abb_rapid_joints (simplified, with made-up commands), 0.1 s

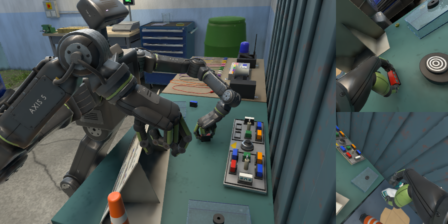R joints 108 82 -66 101 97 -94 7, 405 -418 382, 0 0 -100, 96 26 0, 35, tips 15 22 124, 24 72 125, 7 72 125, -10 40 66, -22 39 60. L joints 73 36 -90 85 112 -93 -113, 397 157 25, 0 0 -100, 94 35 0, 39, tips 15 -20 124, 23 -74 125, 6 -74 125, -10 -40 60, -21 -40 54. Torso joints 463. Base. Camera 543 -759 660, -30 83 -48, 95 31 -5
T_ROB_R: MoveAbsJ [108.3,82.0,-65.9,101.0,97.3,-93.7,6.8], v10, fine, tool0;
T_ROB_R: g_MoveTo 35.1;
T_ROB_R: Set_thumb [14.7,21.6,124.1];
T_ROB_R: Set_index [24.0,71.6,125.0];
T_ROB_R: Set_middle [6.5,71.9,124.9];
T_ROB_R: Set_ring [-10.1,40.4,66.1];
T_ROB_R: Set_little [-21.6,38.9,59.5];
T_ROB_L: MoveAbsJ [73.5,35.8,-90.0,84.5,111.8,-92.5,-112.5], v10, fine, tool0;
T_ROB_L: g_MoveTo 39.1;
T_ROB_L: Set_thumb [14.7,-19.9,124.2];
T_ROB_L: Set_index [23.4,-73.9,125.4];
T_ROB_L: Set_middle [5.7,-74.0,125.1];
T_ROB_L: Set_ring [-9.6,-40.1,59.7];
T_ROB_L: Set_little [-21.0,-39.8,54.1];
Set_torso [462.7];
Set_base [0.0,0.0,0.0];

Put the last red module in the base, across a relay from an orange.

T_ROB_R: g_MoveTo 35.7;
T_ROB_R: Set_thumb [14.9,20.7,124.2];
T_ROB_R: Set_index [23.9,71.2,124.9];
T_ROB_R: Set_middle [6.5,71.8,124.9];
T_ROB_R: Set_ring [-10.1,40.7,65.9];
T_ROB_R: Set_little [-21.4,38.8,59.6];
T_ROB_L: MoveAbsJ [73.4,36.2,-89.3,83.5,112.6,-92.0,-111.7], v40, fine, tool0;
T_ROB_L: g_MoveTo 24.4;
T_ROB_L: Set_thumb [16.1,-40.5,119.8];
T_ROB_L: Set_index [22.5,-63.1,123.5];
T_ROB_L: Set_middle [5.4,-64.2,122.6];
T_ROB_L: Set_ring [-9.7,-40.1,58.3];
T_ROB_L: Set_little [-20.8,-40.0,52.8];
Set_base [0.0,0.1,0.0];
